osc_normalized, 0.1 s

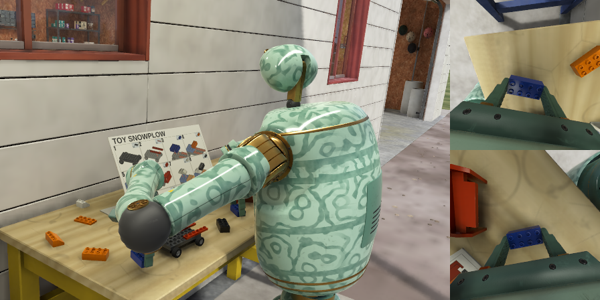R 346 -190 18, -10 -14 -99, -78 62 -1, 63. L 370 310 45, 1 1 -100, 91 -41 0, 63. Base. Camera -250 1097 590, 44 -86 -25, -88 -47 8

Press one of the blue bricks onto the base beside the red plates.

[0.000, 0.000, 0.000, 0.000, 0.000, 0.000, 0.09, 0.001, -0.145, 0.041, -0.001, -0.001, 0.077, 0.09, 0.000, 0.000, 0.000]
